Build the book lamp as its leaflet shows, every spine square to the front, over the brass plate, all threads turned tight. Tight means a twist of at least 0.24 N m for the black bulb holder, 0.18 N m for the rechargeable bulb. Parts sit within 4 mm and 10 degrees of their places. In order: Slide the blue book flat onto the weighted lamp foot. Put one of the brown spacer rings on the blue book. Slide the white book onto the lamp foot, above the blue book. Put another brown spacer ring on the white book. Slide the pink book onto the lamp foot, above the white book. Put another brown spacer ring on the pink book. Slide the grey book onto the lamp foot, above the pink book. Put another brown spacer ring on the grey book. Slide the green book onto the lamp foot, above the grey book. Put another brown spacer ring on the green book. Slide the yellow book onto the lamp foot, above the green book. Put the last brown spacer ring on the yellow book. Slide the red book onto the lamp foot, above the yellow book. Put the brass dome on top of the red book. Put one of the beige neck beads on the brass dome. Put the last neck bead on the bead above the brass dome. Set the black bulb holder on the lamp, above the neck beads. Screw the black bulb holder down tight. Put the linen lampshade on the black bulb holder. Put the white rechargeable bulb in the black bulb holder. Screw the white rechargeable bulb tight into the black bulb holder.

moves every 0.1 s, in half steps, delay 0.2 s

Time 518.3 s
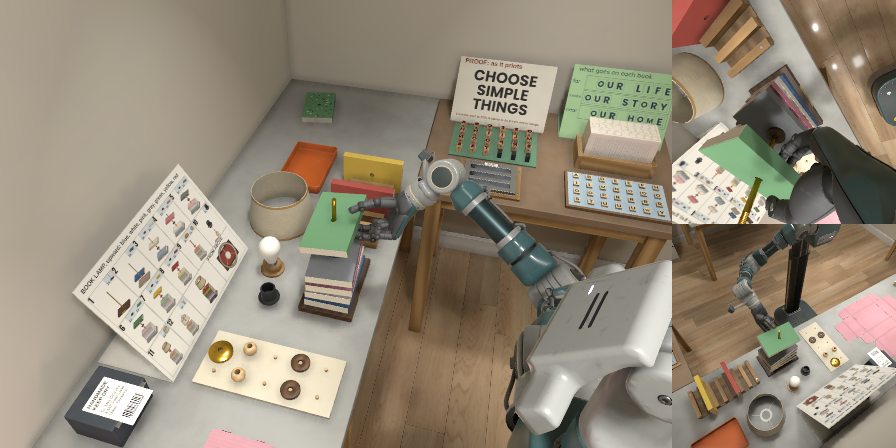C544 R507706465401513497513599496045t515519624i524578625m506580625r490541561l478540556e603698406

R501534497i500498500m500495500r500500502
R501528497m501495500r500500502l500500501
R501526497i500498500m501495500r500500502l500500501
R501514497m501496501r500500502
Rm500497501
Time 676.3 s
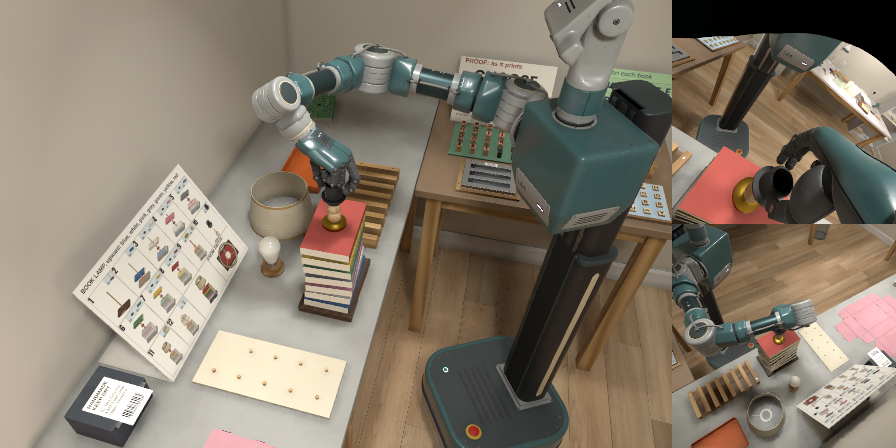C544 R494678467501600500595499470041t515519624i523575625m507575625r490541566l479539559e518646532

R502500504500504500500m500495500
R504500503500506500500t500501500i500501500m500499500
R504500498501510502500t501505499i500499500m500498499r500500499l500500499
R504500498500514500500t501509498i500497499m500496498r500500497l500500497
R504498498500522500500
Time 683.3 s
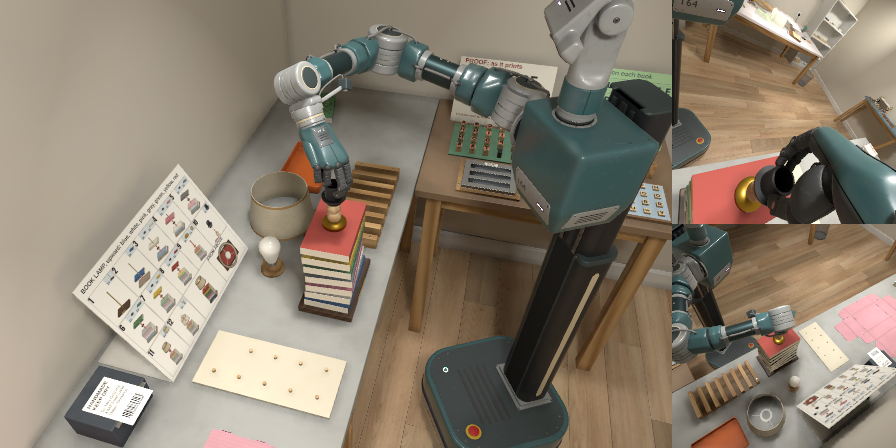C544 R494678467501600500536500407032t514523624i523569625m506570625r490540560l479539555e531642555

R503498496501598502500t502510498i500496499m500494499l500501498
R503500496501594502500t502509499m500495499l500501498e529472521
R503500496500592500500
R503498496500592500500t502510499m499495499r499501499l500501499
R503500496502594499500
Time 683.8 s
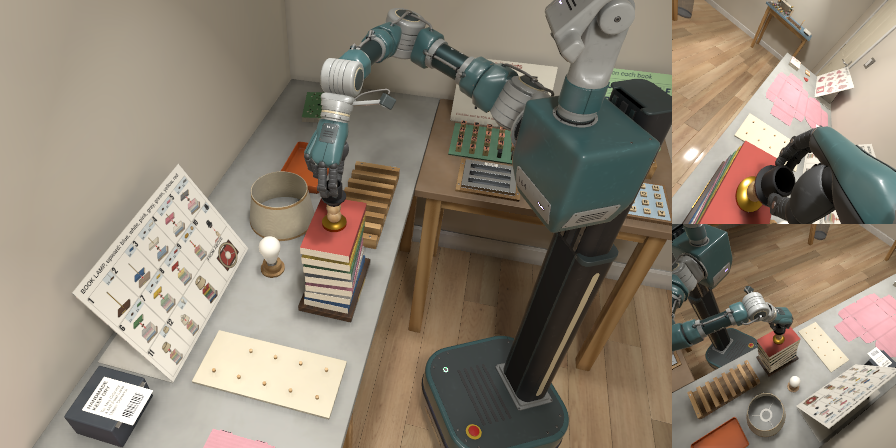C544 R494678467501600500451500413031t514523624i524569625m507570625r490541557l479541552e539636563

R503500496503598501500e478462462
R501500497503602501500
R502500499502604499500e464450424
R502500499502606499500t503508498r500501500
R502500499504606500500
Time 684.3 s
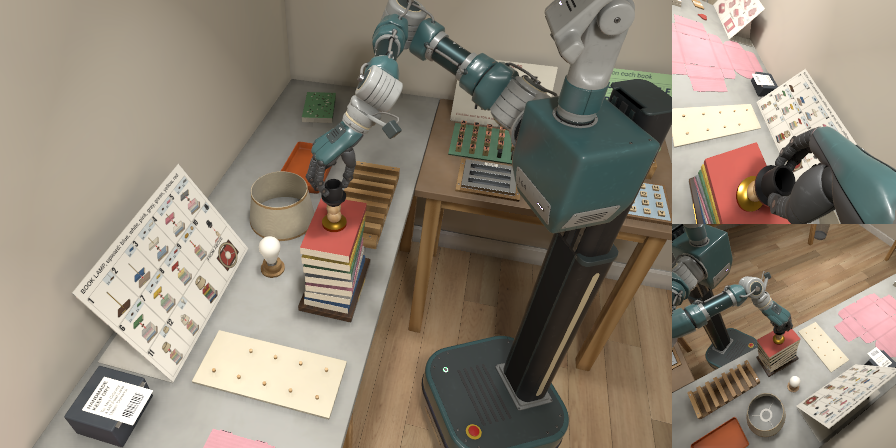C544 R494678466501600499402501481031t514524625i524569625m506571625r490542556l478542551e533626552

R502500499504606498500t502507498i499497499e464466402
R504500498504606498500t502509498e480448398
R504500500504606498500t502510498e497432396
R506500499504590498500e508438409
R505500497504552498500t501508499m500495499
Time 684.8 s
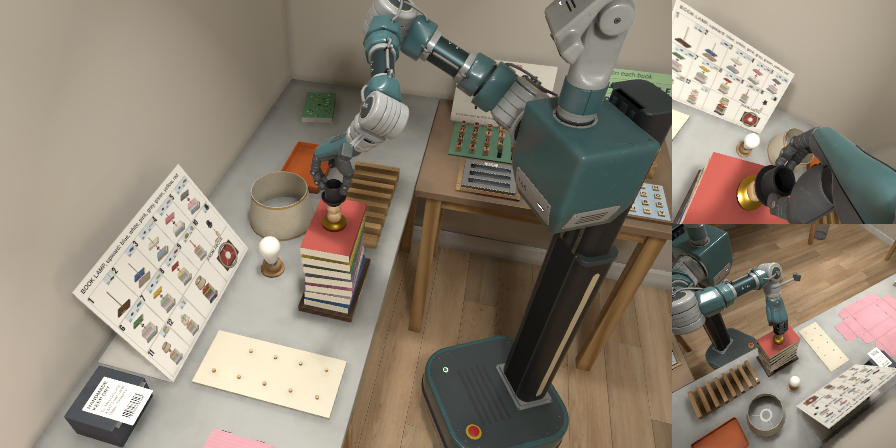C544 R494678466500600499427501568031t514524624i523569625m506570625r490543556l478542551e527613527

R504500500i500495499m500494498
R504500500t501508498m500493498
hold
R505500497500496500500t500506499i499498500m500497499
R505498497500490500500t500501500i499500500m500499500
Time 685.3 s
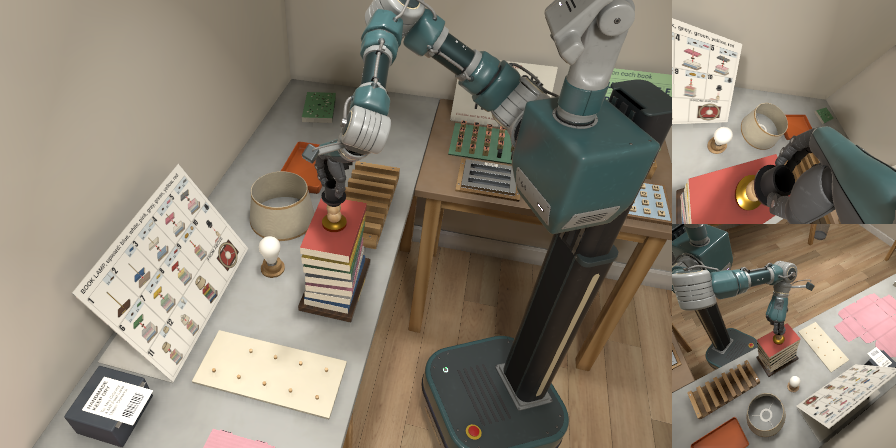C544 R494678467501600500452500588031t515524624i524569625m506570625r490543556l478542551e528608521

R504498498500476500500t500499500i500501500m500501500e505496515
R504500498499456498500t500498500i500501500m500502500
R504500498499434498500t499498500i500502500m500502500
R504500498498414501500t499498500i500502500m500503500e520514575
R503498496498400501500t499497500i500502500
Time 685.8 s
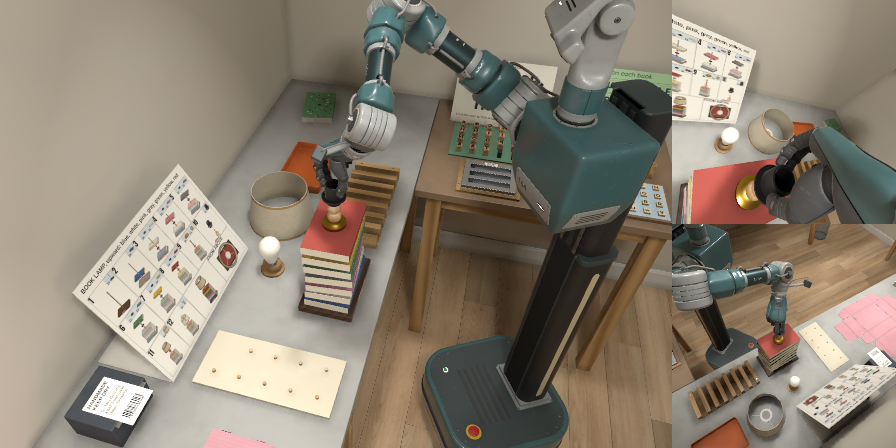C544 R494678467501600500433501575035t515522624i524572625m506573625r490543556l478542551e530609527

R503498496498394501500r500499502l500499501
R503498496498394501500t500498500i500501500r500498506l501498505e531546601
R504500498498394501500i500501500l500499504
R504498496498396501500l500499503
R505500497497402499500i500501500r500500502l500500502e527554567
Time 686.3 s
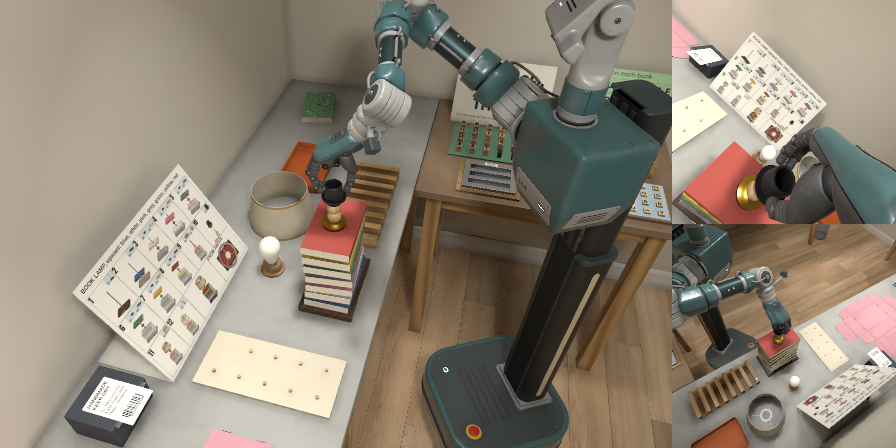C544 R494678466501600501400501494041t515518624i524574625m506575625r490541560l478540554e537618551

R501498497497408499500r500500502
R502498499497410499500r500500502l501500502
R501498497497412499500r500500502
R502498499497410499500r500500502l500500502e479572506
R502498499497404499500e464582491
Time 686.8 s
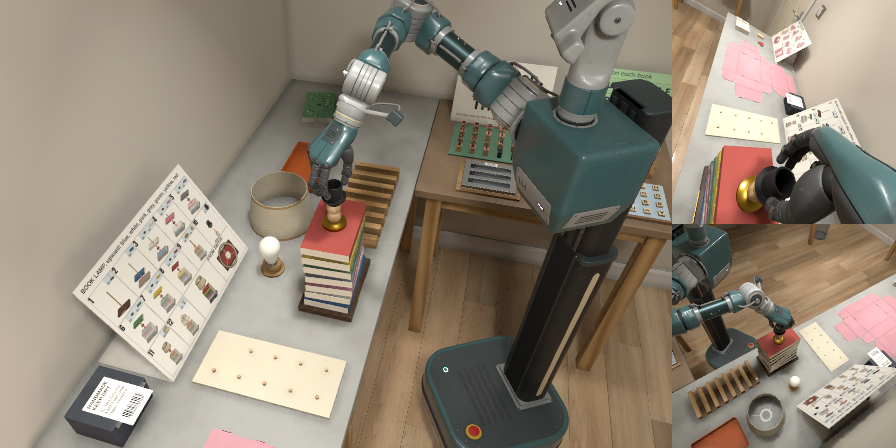C544 R494678466501600501440501420042t515518624i524575625m506575625r490541564l478539558e540630562

R503502501497398499500l500500501
R504500498497396499500
R504498498498394501500
R504498498500394500500
R502500499500394500500e451502421
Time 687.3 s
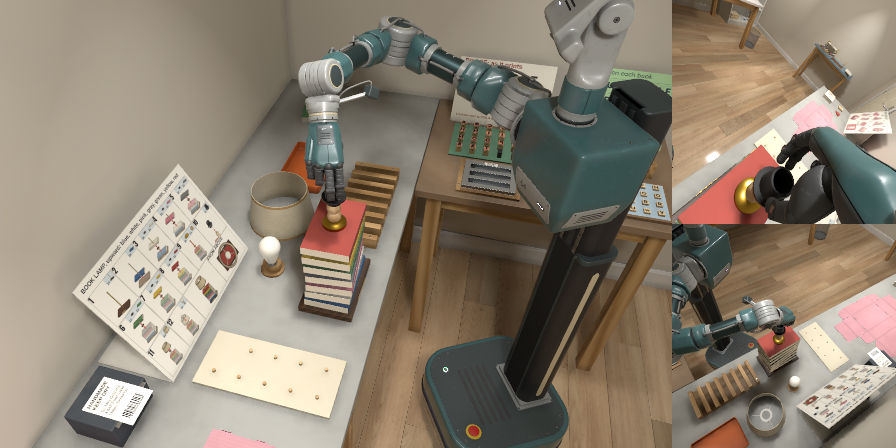C544 R494678467501600500514500401042t515518624i524575625m506575625r490541566l478539559e532642557

R502500499499394498500e453490412
R504498500500416500500
R504498498502456499500
hold
hold
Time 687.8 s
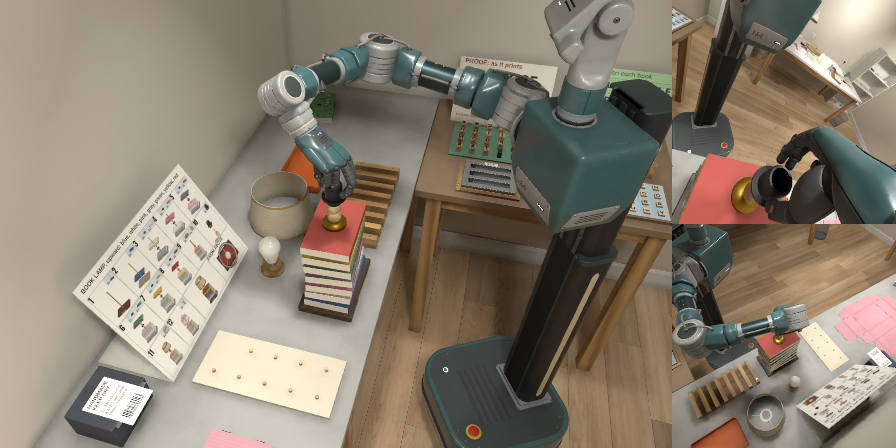C544 R494678466501600499588499453042t515518624i524575625m506575625r490541566l478539559e520643537

hold
hold
R504500498501502502500t500503500i500498500m500497500
R504500503501504502500t500505500i500496500m500495500
R504500503500508500500t500505500i500496500m500495500
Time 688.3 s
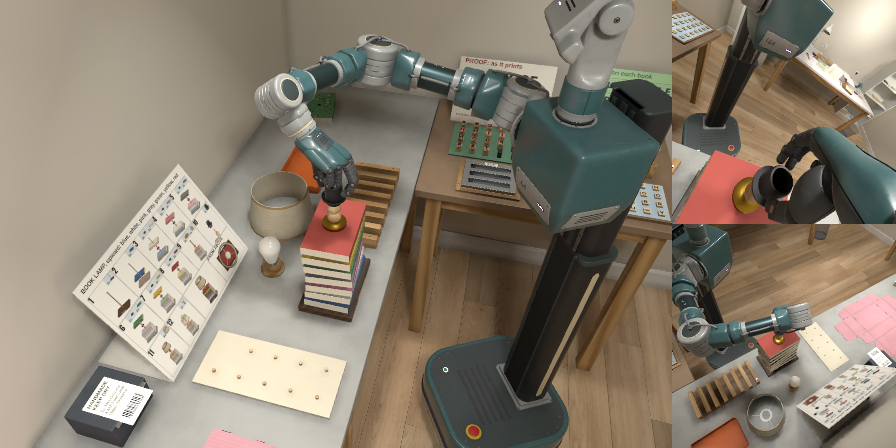C544 R494678466501600500589499454042t515518624i524575625m506575625r490541566l478539559e520643537

R504498500500510500500t500499500i500496500
R504498498500514500500t501503499i499500500m500499499
R503498496500520500500t501508499i500499500m500498499r500500497l501500498
R504500498500534500500t501510498i500498499m500497498e514496529
R505500497500552500500t501510498i500496499m500495498r500500497l501501497
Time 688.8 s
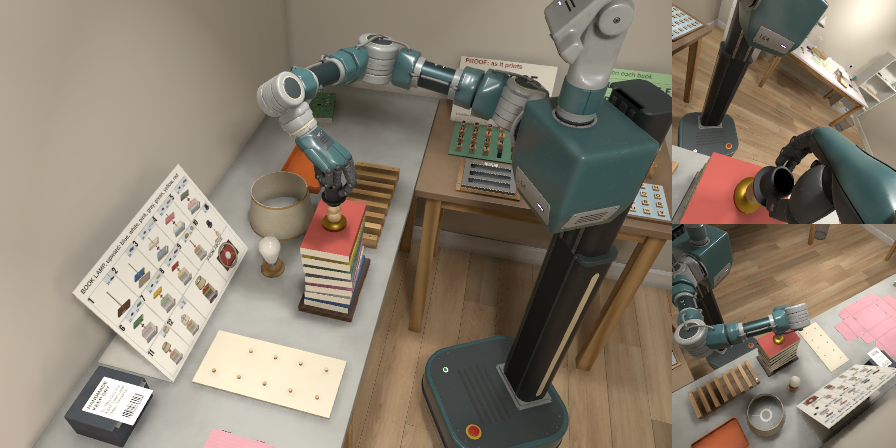C544 R494678467501600500584499446034t515521624i523570625m506570625r490541566l478539559e521643539

R505498497501574502500m500495499r500500497
R505498497501594502500l500500498e545494571
R507500496500604500500t503510499r500500497l500500498
R507500496500604500500l500500498
R504500496500600500500t504510499r500501497l500501498e546482551
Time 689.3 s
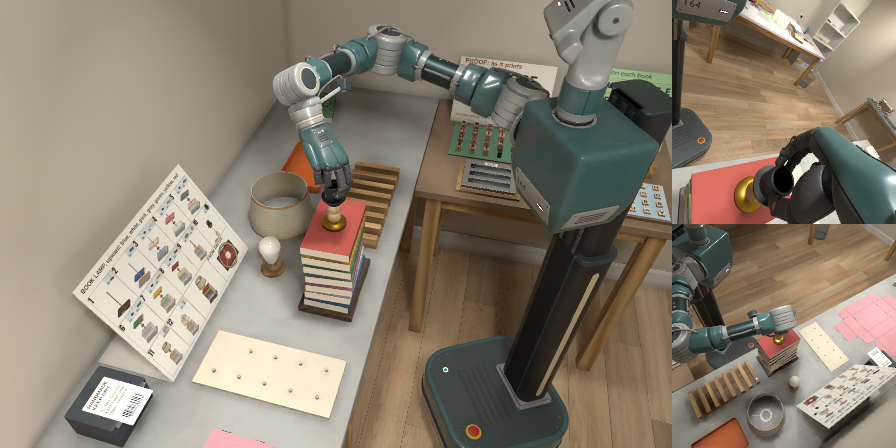C544 R494679467500600501537500407031t513523624i524569625m507570625r490540561l479540555e531641555

R504500496500598500500
R506500495500596500500t505510498r500501498l500501498
R506500495500592500500
R506500495501592502500e507468496
R506500495503594501500t506509499m500494499r500501499e495460480
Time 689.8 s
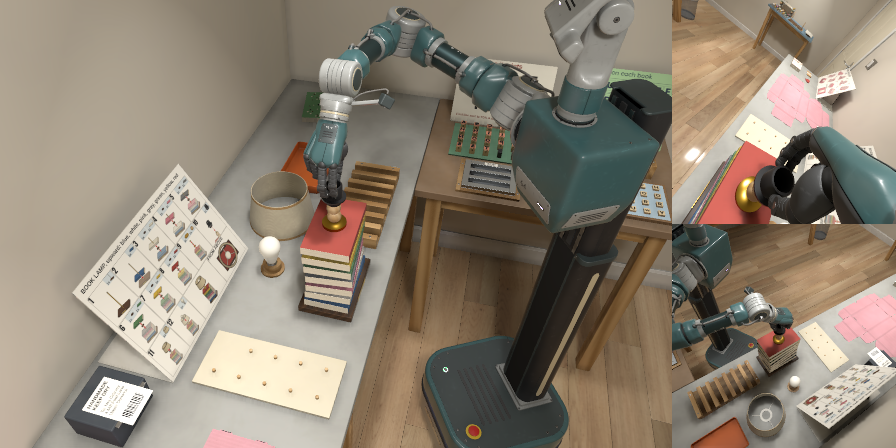C544 R494678467501600500459501409031t512523624i524569625m506570625r490541558l478541552e538637562

R504500496503598501500e482458464
R503500496503602501500
R503500496503604501500e464452429
R503500496503604501500
R503500496503606501500e464454406
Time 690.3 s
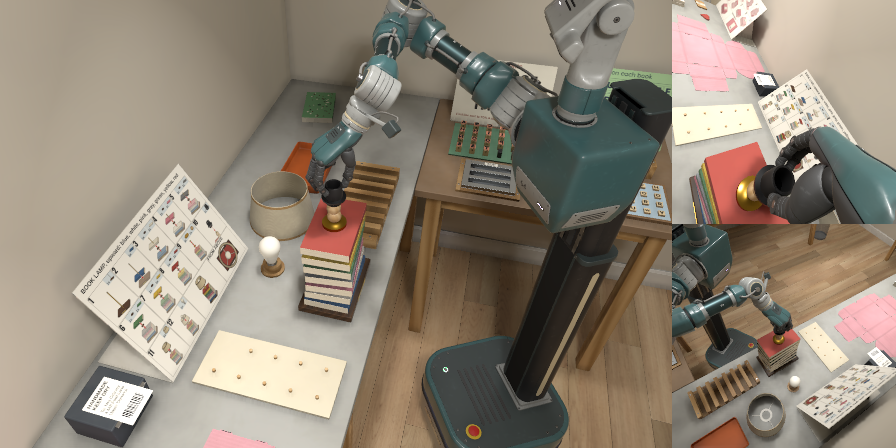C544 R494678467501600500402501480031t515524624i524569625m506571626r490542556l478542551e534624552

R503502496502606499500
R503502496504606498500e475462401
R503502496504606498500e490448400
R503500496504590500500e501450414
R503500496503552501500
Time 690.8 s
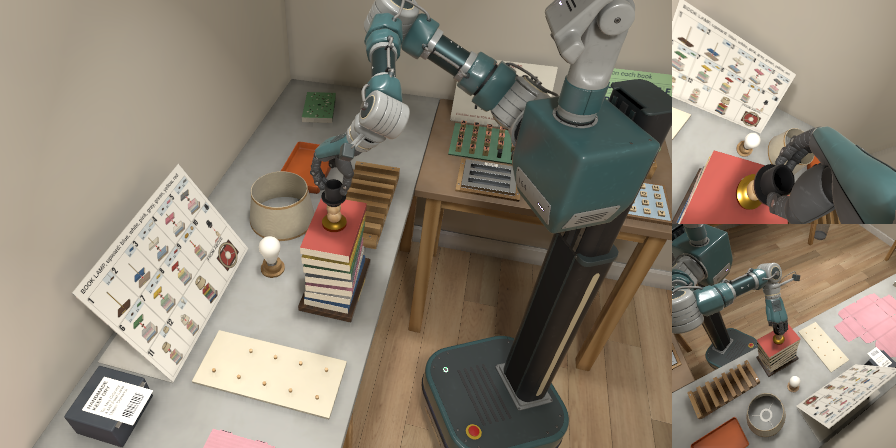C544 R494679467501600499426502567031t515524624i524570625m507570626r490542556l478542551e527613527

R504500498
hold
Rt502507498m499493497r499501499l500500499
R503500496500498500500t501505499i499498500m500496499r500501500
R503500496500490500500t500501500i500499500m500499500r500499500l500500501
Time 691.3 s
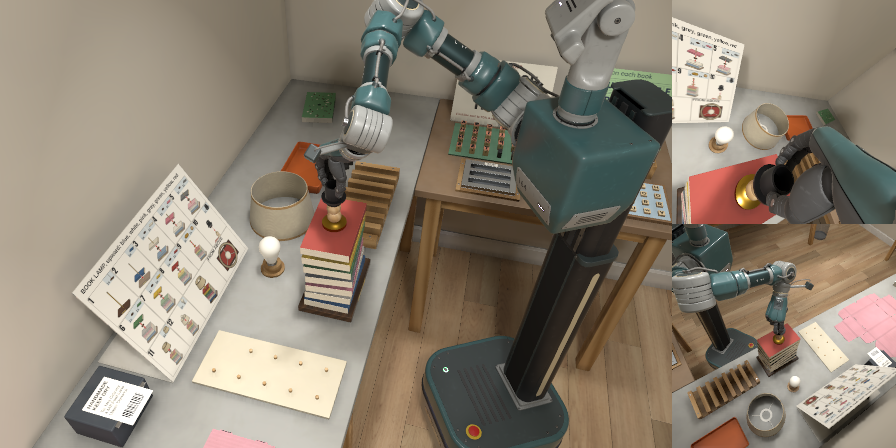C544 R494678467501600500451501587031t516524625i524570625m507570626r490542556l478542551e528610521

R503500496500476500500t500499500i500501500m501501500r500499500l500500501
R503500496500456500500t500499500i500502500m500502500
R503500496500434500500t500498500i500502500m500502500e513504552
R504498498498414501500t500497500i500503500m500502500
R504498500498402501500t500496500m500503500e526522592
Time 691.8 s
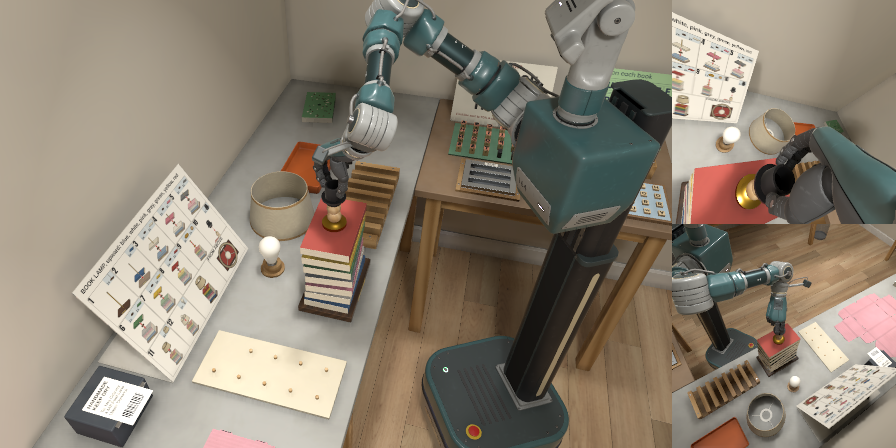C544 R494679466501600500432501573035t516523624i524572625m506573626r490542556l478541552e529610528

R504498500498398501500i500500499
R504498498498396501500t499498500i500499500m500501500r500500503l500500501
R503498496497396499500i500500501r500499504l501498505e533552593
R503500496497398499500i500501501r500498507l501499503
R503500496498402501500i500501500r500499505l501497504
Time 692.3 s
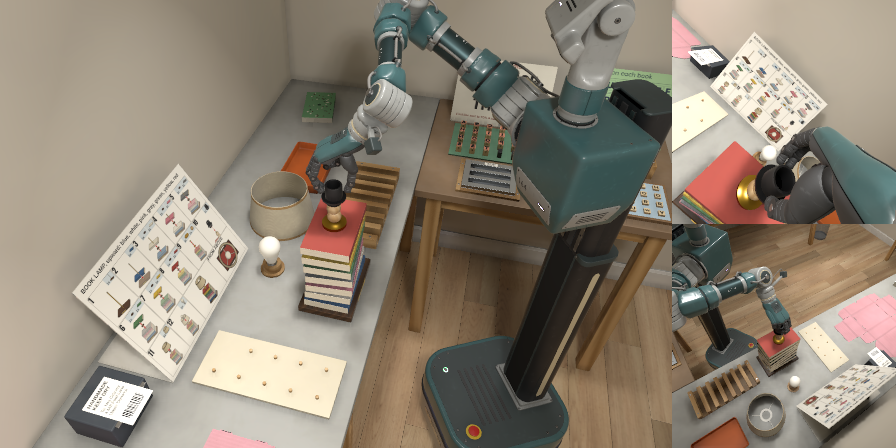C544 R494678466501600500400501503041t516519624i524574625m506576626r490542557l478542552e535617547

R504500498498404501500r500500504l501499503
R502498499497408499500m500499500r500500502e513542534
R502498499497412499500r500500502l500500502e498548519
R501498497497410499500e480568505
R502500499497406499500l500500501
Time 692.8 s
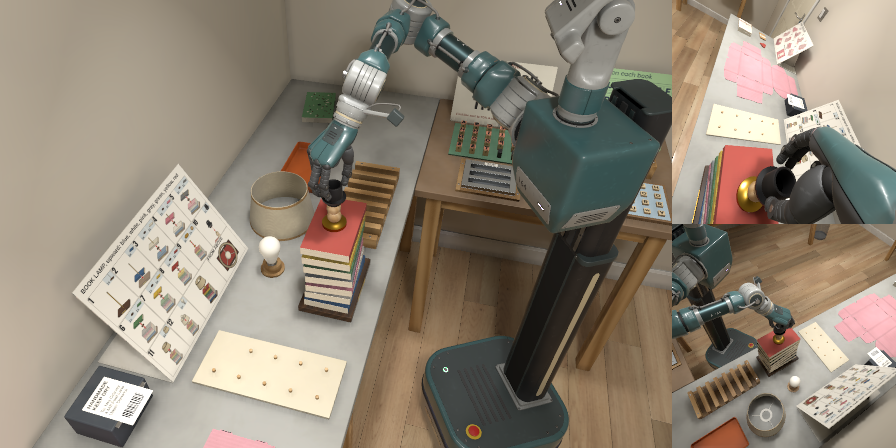C544 R494678466501600501441501420042t515518624i524575625m506576626r490540565l479539558e540631562

R503500501497400499500
R504498498497396499500
R504500498499396498500
R502500499500396500500e449510430
R502500499500396500500
